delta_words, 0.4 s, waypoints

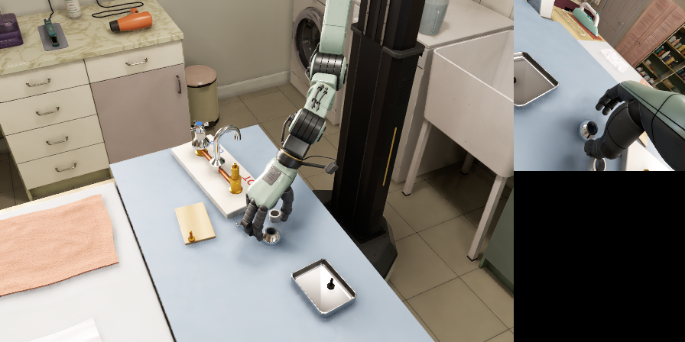R 33 904 860, -1 100 1, -77 0 -64, 68, tips 20 13 148, 31 100 150, 8 100 149, -13 48 80. Base. Camera 957, 0 65 76, 100 0 0

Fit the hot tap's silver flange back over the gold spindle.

R right 1 down 16 away 1 tipaway 0 close 7t500505500i500496500m500497500r500500500 B500500500
